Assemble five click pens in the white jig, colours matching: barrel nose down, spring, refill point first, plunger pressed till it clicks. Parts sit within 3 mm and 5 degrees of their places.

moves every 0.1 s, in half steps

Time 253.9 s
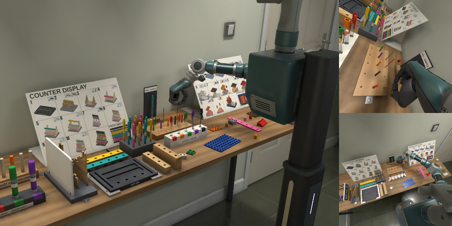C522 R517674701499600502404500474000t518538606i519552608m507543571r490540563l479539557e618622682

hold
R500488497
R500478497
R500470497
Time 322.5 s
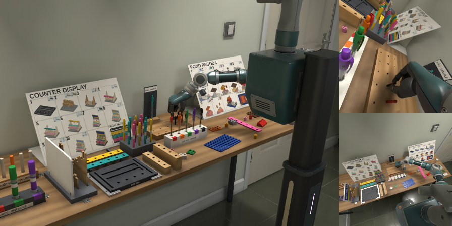C522 R516683686493599507404495473000t515537624i516556625m506544572r490541564l479539558e622624682

R504460495
R509452491e511474512
R523440484
R539428475
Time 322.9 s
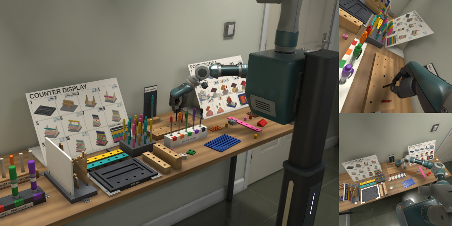C522 R518672685493599508404495473000t515537624i516556625m506544572r490541564l479539558e626618685

R550422467
R554424462
R557426460500500500500
R559428459
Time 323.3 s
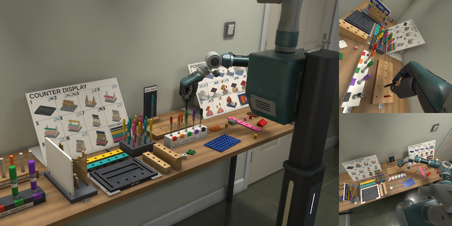C522 R530656678493599508404495473000t515537624i516556625m506544572r490541564l479539558e638611687

R560436460500500500500e556464502
R556446461
R544468469
R528490478
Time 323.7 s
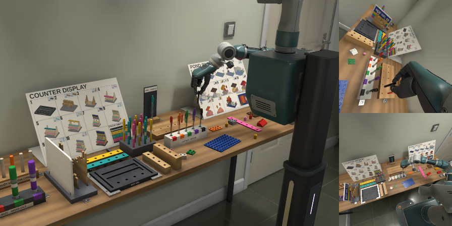C522 R542645670492599508404495474000t515537624i516556625m506544572r490541564l479539558e649605687

R514500488
hold
hold
hold
